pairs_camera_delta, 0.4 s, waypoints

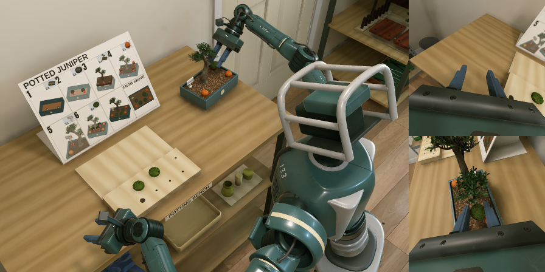R 42 -285 1653, -51 84 17, -70 -52 48, 31. L -298 256 1164, -78 12 62, 39 -68 62, 45. Base. Camera 1957, 0 -67 -74

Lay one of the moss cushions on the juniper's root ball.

R: position x=-2 y=+4 z=+0 rotation rx=+0.1 ry=+0.1 rz=+0.0 grip=-2 | L: position x=+0 y=+0 z=+0 | base forward=+0 left=+0 turn_left=+0.0
